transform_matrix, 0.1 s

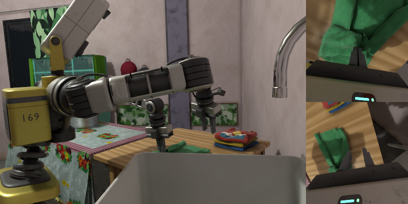R 570 -189 157, 33 16 -93, 9 -99 -14, 33. L 442 -34 49, 11 -4 -99, 37 -92 8, 2. Base. Camera -187 -873 400, 57 81 -12, 81 -58 -5
right matrix: 0.940 0.087 0.330 0.570 0.034 -0.986 0.163 -0.189 0.340 -0.142 -0.930 0.157; gripper: 0.033
left matrix: 0.921 0.375 0.106 0.442 0.381 -0.924 -0.043 -0.034 0.082 0.080 -0.993 0.049; gripper: 0.002
base: 0.000 0.000 0.000

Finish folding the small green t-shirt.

left matrix: 0.920 0.376 0.106 0.444 0.382 -0.923 -0.044 -0.040 0.082 0.081 -0.993 0.052; gripper: 0.000
